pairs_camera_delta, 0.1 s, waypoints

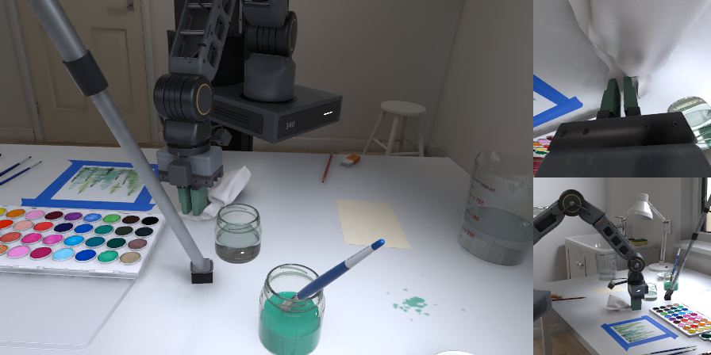R -126 47 680, 1 91 42, 96 11 -26, 9. Camera 358, 5 -90 -43

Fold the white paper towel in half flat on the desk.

position x=+7 y=+3 z=-1 rotation rx=-0.1 ry=+0.1 rz=-0.1 grip=+15
